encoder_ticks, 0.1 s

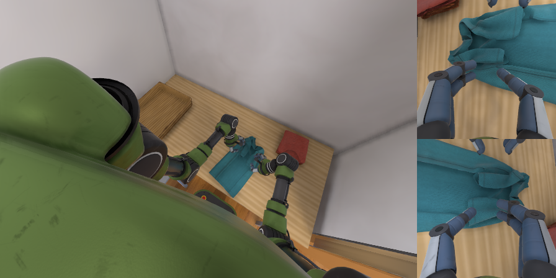R joints -9 0 93 27 -106 2, 476 -55 85, 37 46 -80, 92 -7 39, 35, tips 0 -27 145, 12 26 146, -12 26 146. L joints -6 7 84 23 -110 -9, 513 72 85, 31 -49 -81, -92 7 -39, 36, tips 0 27 145, 12 -26 146, -12 -26 146. Torso joints 749. Base. Camera 87 35 935, 38 25 -89, 55 -84 0
1948,2046,3103,2356,842,2067,35,0,-27,145,12,26,146,-12,26,146,1980,2131,3007,2309,799,1948,36,0,27,145,12,-26,146,-12,-26,146,749,0,0,2048

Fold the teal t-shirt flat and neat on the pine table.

1929,2016,3128,2365,848,2078,36,0,-27,145,12,26,146,-12,26,146,1973,2100,3038,2317,800,1962,36,0,27,145,12,-26,146,-12,-26,146,749,0,0,2048
